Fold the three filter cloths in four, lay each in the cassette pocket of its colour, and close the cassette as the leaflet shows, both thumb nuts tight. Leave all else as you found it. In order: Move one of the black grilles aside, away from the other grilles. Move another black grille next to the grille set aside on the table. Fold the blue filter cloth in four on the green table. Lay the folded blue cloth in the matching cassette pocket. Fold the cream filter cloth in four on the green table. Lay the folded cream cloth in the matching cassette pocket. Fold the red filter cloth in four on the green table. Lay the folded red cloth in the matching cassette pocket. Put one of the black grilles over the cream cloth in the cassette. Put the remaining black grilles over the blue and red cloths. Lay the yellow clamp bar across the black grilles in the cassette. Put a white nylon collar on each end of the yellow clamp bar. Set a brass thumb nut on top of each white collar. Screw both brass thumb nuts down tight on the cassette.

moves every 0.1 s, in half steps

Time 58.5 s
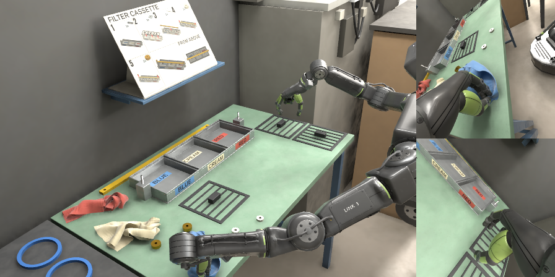C529 R579693654500600500407500537060t515509624i524584625m506584625r490540566l479539560e671676645 L487724463500600500480500402000t515456621i523443625m507445624r490457556l478458551e552674448

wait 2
Li498512495
hold
L502492502
L502484504
L502478504
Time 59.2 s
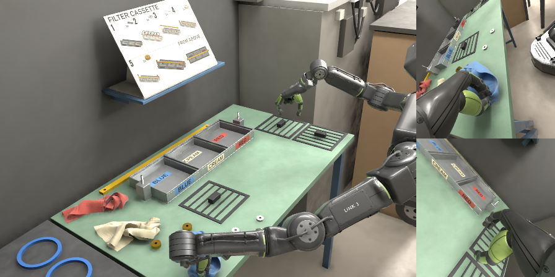C529 R579693654500600500407500537060t515509624i524584625m506584625r490540566l479539560e671676645 L487722463500600500481500402000t515456621i523443625m507445624r490457556l478458551e552674447

L504478504
L502476506
L502476506
L503466512504496500500
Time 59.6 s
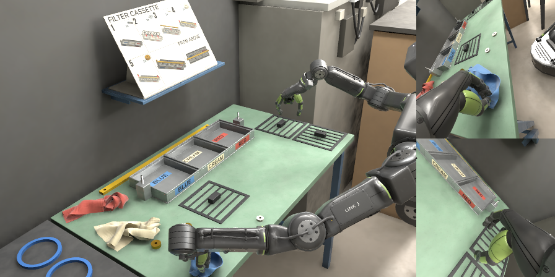C529 R579693654500600500407500537060t515509624i524584625m506584625r490540566l479539560e671676645 L487718464500600500480500402000t515456621i523443625m507445624r490457556l478458551e552673447

L503454516508490499500
L503446518508488499500
L505444518508486499500
L505442520510486499500
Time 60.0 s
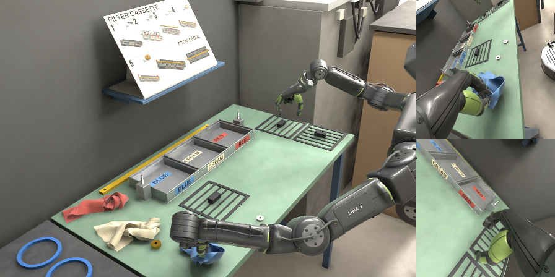C529 R579693654500600500407500537060t515509624i524584625m506584625r490540566l479539560e671676645 L487706469500600506490506401000t515455621i523443625m507445624r490457556l478458551e553674444

L503444520510486499500e507492484
L503444520510486499500e505492486
L503444520510486499500
L503444520510486499500
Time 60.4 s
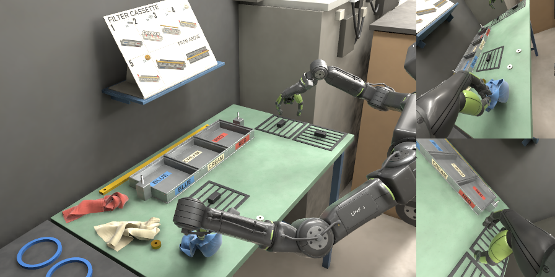C529 R579693654500600500407500537060t515509624i524584625m506584625r490540566l479539560e671676645 L488694473500599514501514401000t515455621i523443625m507445624r490457556l478458551e555673441

L503444520510486499500
L505460514506490500500
L504482506
hold
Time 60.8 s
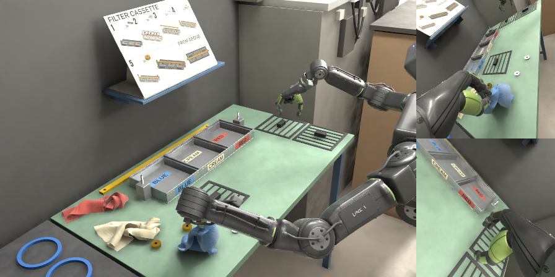C529 R579693654500600500407500537060t515509624i524584625m506584625r490540566l479539560e671676645 L488688476499599517506517402000t515455621i523443625m507445624r490457556l478458551e555672440

hold
hold
hold
hold
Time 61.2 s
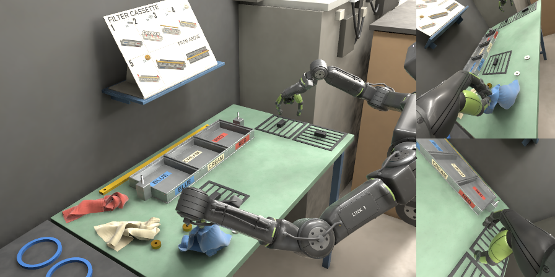C529 R579693654500600500407500537060t515509624i524584625m506584625r490540566l479539560e671676645 L488688476499599517506517402000t515455621i523443625m507445624r490457556l478458551e555672440

hold
hold
hold
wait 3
L502492502502498502500
